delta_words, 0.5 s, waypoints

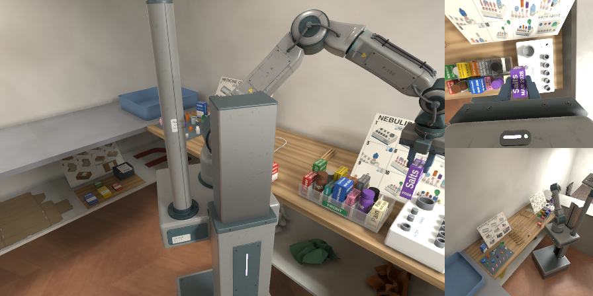R 556 409 648, 19 97 16, 68 -1 -73, 29. Base. Camera 1450, -1 46 89, 100 2 0

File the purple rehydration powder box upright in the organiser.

R left 34 down 14 away 40 ccw 1 tipleft 1 close 5 B500500500
